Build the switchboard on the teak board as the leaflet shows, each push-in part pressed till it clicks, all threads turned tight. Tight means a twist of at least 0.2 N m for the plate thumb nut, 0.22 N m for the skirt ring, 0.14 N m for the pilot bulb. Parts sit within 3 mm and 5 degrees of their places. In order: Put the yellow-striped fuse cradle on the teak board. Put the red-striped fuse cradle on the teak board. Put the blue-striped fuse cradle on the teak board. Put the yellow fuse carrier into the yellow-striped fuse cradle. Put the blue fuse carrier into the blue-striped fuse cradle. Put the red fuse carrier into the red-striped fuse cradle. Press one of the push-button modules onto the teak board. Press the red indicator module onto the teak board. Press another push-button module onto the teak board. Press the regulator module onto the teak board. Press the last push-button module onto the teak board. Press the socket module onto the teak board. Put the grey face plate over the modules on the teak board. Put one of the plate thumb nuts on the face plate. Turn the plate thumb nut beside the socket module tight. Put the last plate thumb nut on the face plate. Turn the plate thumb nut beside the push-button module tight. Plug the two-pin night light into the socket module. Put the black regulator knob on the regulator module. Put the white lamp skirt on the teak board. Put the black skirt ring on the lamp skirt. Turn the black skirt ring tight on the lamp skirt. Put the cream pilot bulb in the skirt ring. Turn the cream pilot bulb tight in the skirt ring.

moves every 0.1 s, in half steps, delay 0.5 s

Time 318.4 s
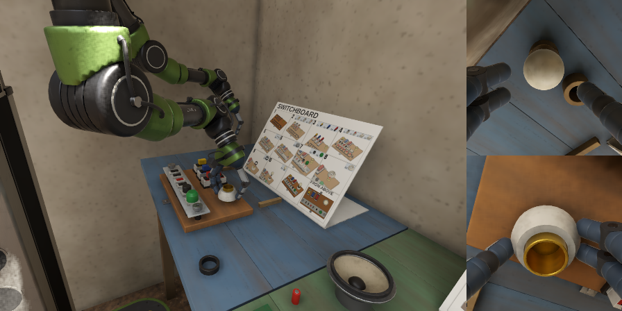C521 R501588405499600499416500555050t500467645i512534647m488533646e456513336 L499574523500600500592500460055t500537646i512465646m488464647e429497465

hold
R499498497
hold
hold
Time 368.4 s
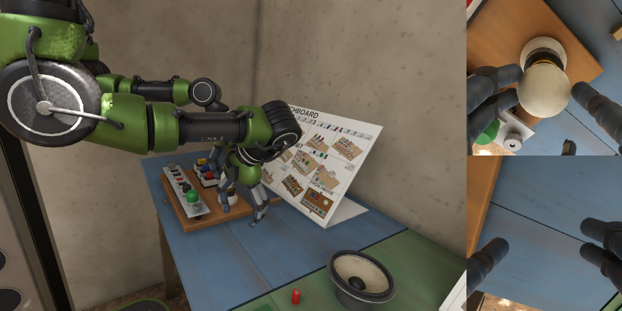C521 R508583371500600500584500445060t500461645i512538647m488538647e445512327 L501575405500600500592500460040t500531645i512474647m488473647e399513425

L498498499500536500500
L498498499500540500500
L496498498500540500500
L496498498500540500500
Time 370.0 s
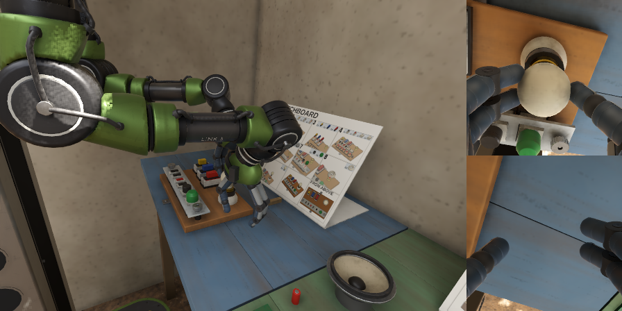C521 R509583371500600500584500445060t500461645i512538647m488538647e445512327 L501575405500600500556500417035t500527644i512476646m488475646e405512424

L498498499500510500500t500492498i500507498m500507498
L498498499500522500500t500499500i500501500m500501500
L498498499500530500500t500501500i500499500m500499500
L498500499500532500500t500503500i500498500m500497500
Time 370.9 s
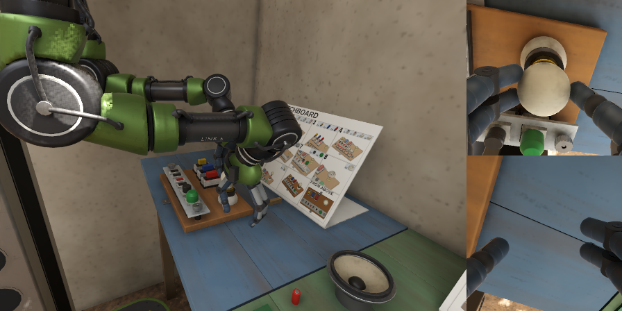C521 R508583371500600500584500445060t500461645i512538647m488538647e445512327 L501575405500600500550500414038t500529645i512474647m488474647e406512424

Lt500500501i500497500m500498500
Lt500494501i500505500m500505500
Lt500497501i500505500m500505500
Lt500496500
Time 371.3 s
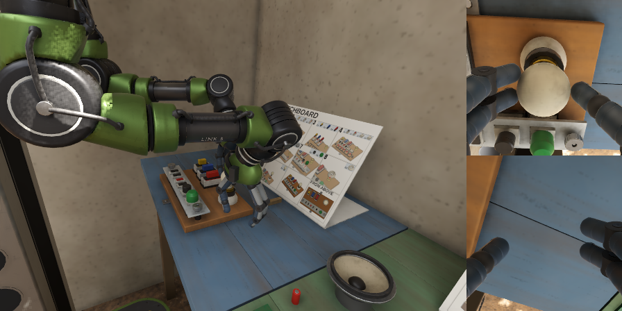C521 R509583371500600500584500445060t500461645i512538647m488538647e445512327 L501575405500600500541500409042t500531644i512472646m488471647e407512424

Li500502499m500502499
Lt500491497i500506498m500506498
Lt500485495i500511497m500511497
L497500501500506500500t500483495i500512497m500512497
L497500501500514500500i500513497m500512497
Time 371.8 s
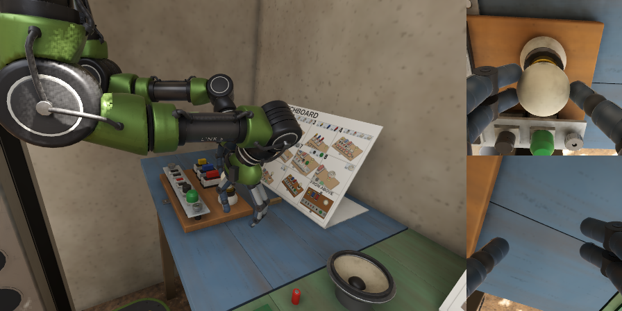C521 R508583371500600500584500445060t500461645i512538647m488538647e445512327 L501575405500600500541500409037t500528645i512474646m488473646e407512424

L497498501501524498500
L497500501501528498500
L496500500500526500500i500512497m500512497
L496500500
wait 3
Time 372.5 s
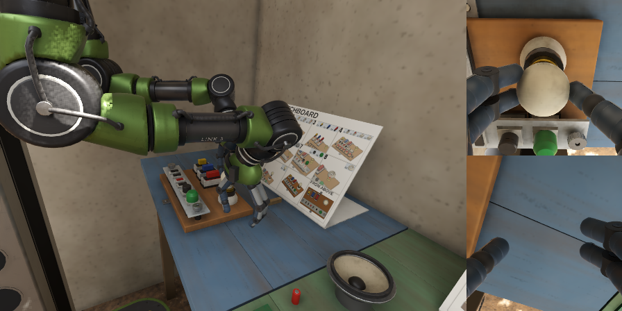C521 R509583370500600500584500445060t500461645i512538647m488538647e445512327 L501575404500600500536501407035t500527645i512475646m488474646e408512424

Lt500488497i500508498m500509498
Lt500496499i500503499m500503499
Lt500501500i500499500m500499500
Lt500502500i500498500m500498500
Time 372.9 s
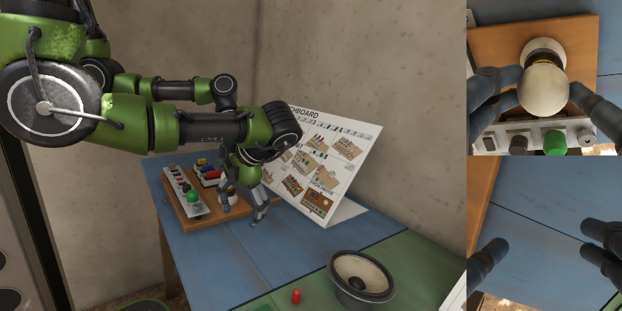C521 R509583370500600500584500445060t500461645i512538647m488538647e445512327 L501575404500600501526501403034t500527645i512476646m488474646e410512424

Lt500503500i500497500m500497500
Lt500504500i500496500m500496500
Lt500506500i500492500m500494500
Lt500506500i500494500
Lt500503500
hold
R498496499 L500496500
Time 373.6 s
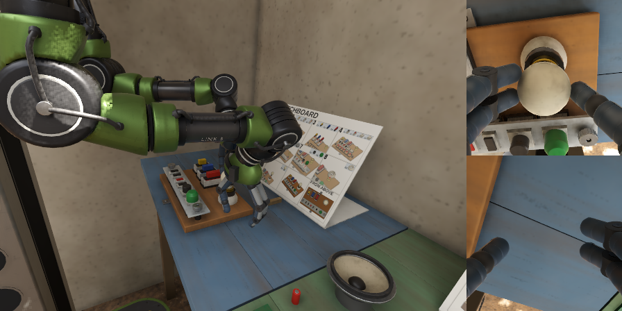C521 R508583371500600500584500445060t500461645i512538647m488538647e445512327 L500575405500600501525501403041t500530645i512473646m488472646e410512424

R498484499500504500500 L498486499
R497468501500510500500 L498472499
R497456501500520500500 L497460501
R497450501500530500500 L496456503
R497452501500538500500 L495458511
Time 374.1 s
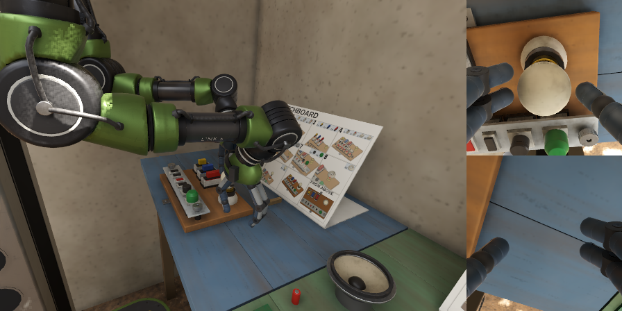C521 R508583371500600500584500445060t500461645i512538647m488538647e445512327 L500575405500600501525501403052t500535645i512467646m488467646e410512424

R497454501500542500500 L490462524t500504500i500496500m500495500
R497456501500544500500 L481470553
R497460501501542498500 L472478580i500496500
R496464500499540497500 L464484605
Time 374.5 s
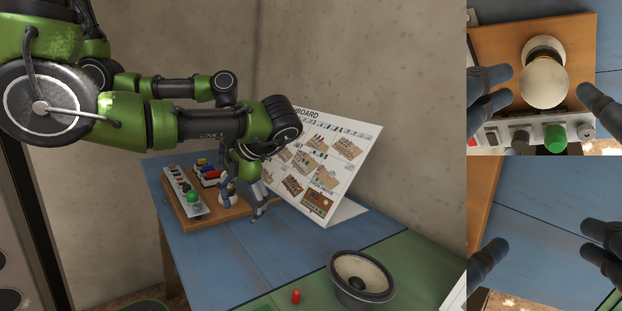C521 R509579371500600500581500442060t500461645i512538647m488538647e444512327 L501571405500600500525500403052t500535645i512466646m488467646e410512424

R496468503499536497500 L461486621
R497474501500528500500 L458488628500500500500
R497480501500520500500 L456488632
R498488499500512500500 L458490633
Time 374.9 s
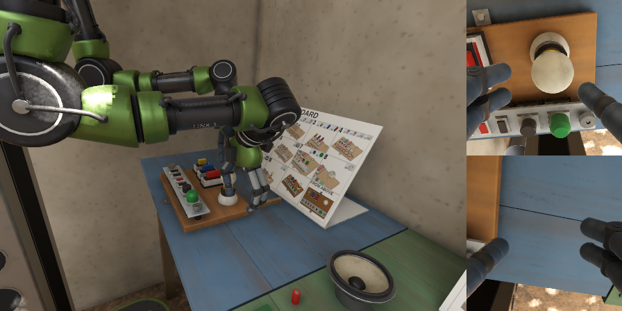C521 R509572371500600500567500425060t500461645i512538647m488538647e440512325 L500565408500600500525500403057t500538645i512464646m488464646e409512425

L458492633
L458494633
L458498631
L460502623503500499500
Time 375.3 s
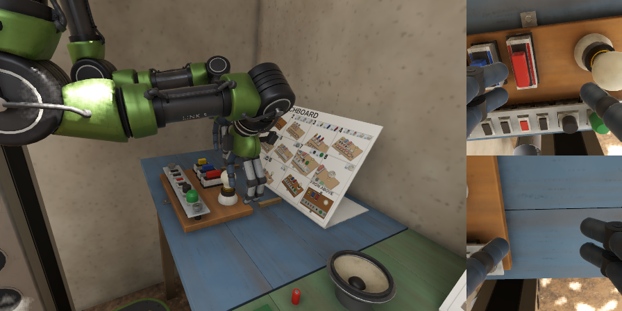C521 R508566371500600500550500413060t500461645i512538647m488538647e436511324 L494563426500600500525500403060t500539645i512462646m488462646e405512427

L464510607
L471518582
L482522556501500503500
L490518531
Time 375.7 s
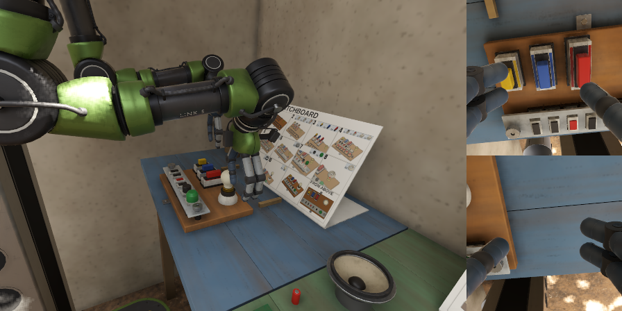C521 R508565371500600500545500411060t500461645i512538647m488538647e436511324 L488562447501600499525499403060t500539645i512462646m488462646e404512429

hold
hold
hold
hold
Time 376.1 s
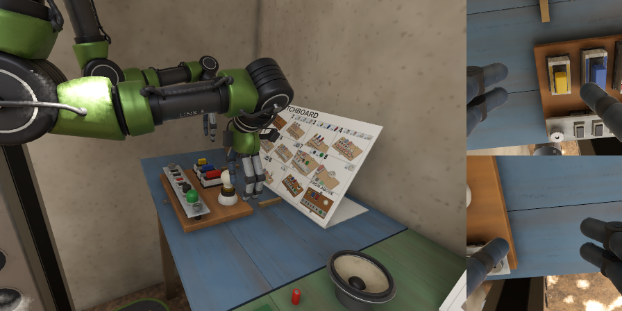C521 R508565371500600500545500411060t500461645i512538647m488538647e436511324 L482563465501600500525499403060t500539645i512462646m488462646e407512432

hold
hold
hold
hold
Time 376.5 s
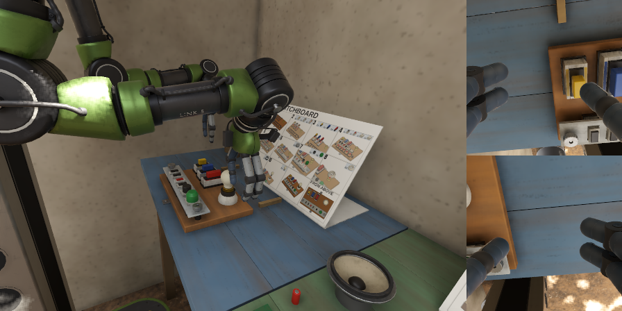C521 R508565371500600500545500411060t500461645i512538647m488538647e436511324 L481565469500600500525500403060t500539645i512462646m488462646e408512434

hold
hold
hold
hold
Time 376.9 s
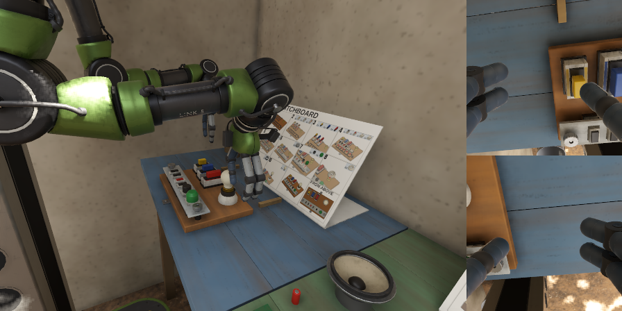C521 R508565371500600500545500411060t500461645i512538647m488538647e436511324 L481565469500600500525500403060t500539645i512462646m488462646e408512434

hold
hold
hold
hold
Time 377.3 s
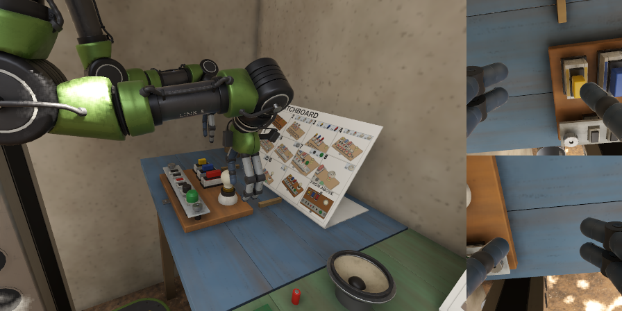C521 R508565371500600500545500411060t500461645i512538647m488538647e436511324 L481565469500600500525500403060t500539645i512462646m488462646e408512434

done
